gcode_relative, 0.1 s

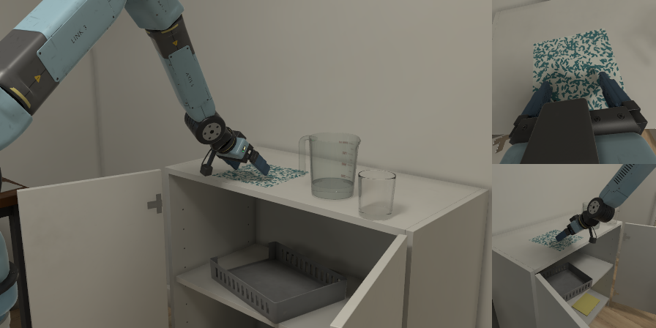R 325 -829 832, 4 -77 -64, -100 -6 0, 94. Camera -685 247 1205, 67 -70 -24, -72 -69 -1

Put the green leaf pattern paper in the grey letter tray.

G91 G1 X0.3 Y0.1 Z-3.2
